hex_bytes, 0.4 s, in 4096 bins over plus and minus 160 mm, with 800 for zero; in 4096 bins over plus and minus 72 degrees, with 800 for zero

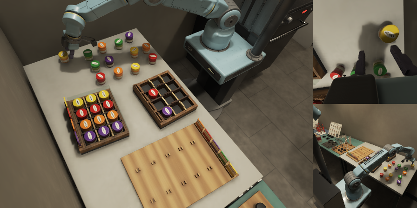R -324 778 748, -27 95 -15, -47 1 88, 55. Base. Camera 861, 8 84 54, 100 -9 0

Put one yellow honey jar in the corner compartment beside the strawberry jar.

8DD99A89C7FA8038193D3800800800
